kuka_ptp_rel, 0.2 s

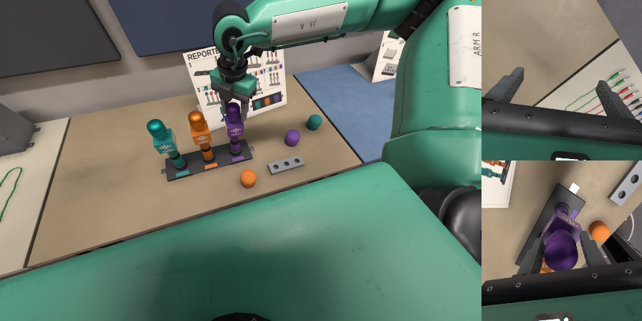R joints 111 36 -102 118 -75 83 127, 477 -113 219, 0 -1 -100, -75 -66 0, 53. L joints 100 80 -76 113 -78 111 -107, 448 460 297, -1 0 -100, -60 80 1, 110. Torso joints 592. Base. Camera 118 -18 567, 48 -15 -86, -30 -95 0

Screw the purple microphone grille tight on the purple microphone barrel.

R: PTP_REL {A1 -1.39, A2 0.14, A3 1.71, A4 -0.03, A5 -0.65, A6 1.26, A7 -22.11}
L: PTP_REL {A1 0.00, A2 0.06, A3 0.00, A4 0.03, A5 0.00, A6 -0.01, A7 -0.03}
